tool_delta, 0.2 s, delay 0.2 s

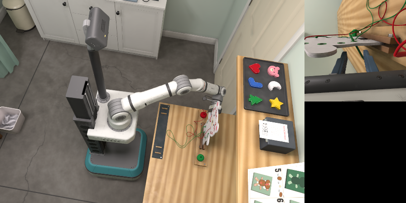R 489 1506 639, -29 32 -90, -5 93 35, 36. Base. Camera 1615, 6 89 46, 100 -7 0

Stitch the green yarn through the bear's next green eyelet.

R493504505508501486504 B500500500
